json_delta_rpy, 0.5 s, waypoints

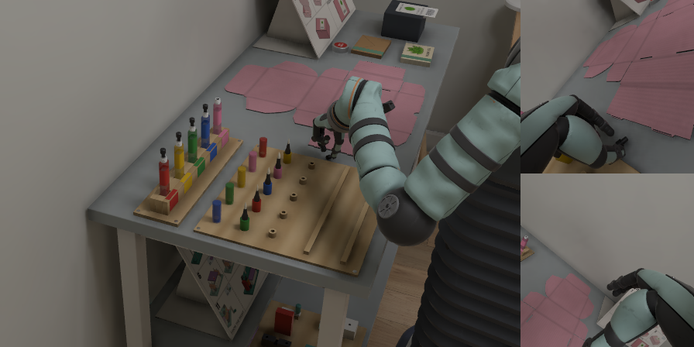R 419 -158 423, 0 0 -100, 100 0 0, 81, tips 13 -10 103, 18 89 104, 3 90 105. L 429 72 16, -5 -13 -99, -94 35 0, 8, tips 13 -25 105, 13 -54 105, 6 -37 62. Base. Camera -19 1213 765, 39 -73 -56, -87 -50 5

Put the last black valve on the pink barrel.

{"right": {"position": {"x": 0.0, "y": 0.3, "z": 0.1}, "rotation": {"roll": 0.0, "pitch": -0.1, "yaw": 0.0}}, "left": {"position": {"x": 0.9, "y": 0.0, "z": -12.2}, "rotation": {"roll": 0.1, "pitch": 0.0, "yaw": -0.1}, "grip": 0.11, "thumb": {"thumb_x": 0.0, "thumb_y": 0.5, "thumb_z": -0.8}, "index": {"index_x": -0.1, "index_y": -0.3, "index_z": 0.0}, "middle": {"middle_x": 0.0, "middle_y": 0.1, "middle_z": 0.0}}, "base": {"forward": -0.1, "left": -0.1, "turn_left": 0.0}}
